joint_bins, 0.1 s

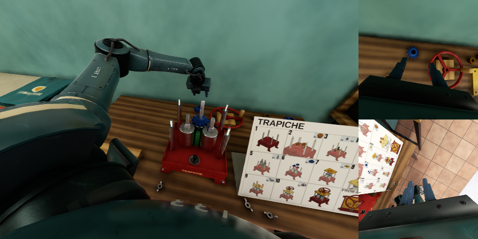R joints 149 80 -116 128 -76 104 -113, 334 -343 345, 23 -8 -97, -34 -94 0, 24. L joints 102 50 -118 76 -101 50 -125, 639 385 161, 50 12 -86, 34 -94 7, 58. Torso joints 328. Base. Head 42 42. Camera 92 55 542, 55 49 -67, 66 -75 0

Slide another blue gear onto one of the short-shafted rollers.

128 128 128 128 128 128 128 55 119 123 128 115 122 114 124 136 128 128 128 128 128 128
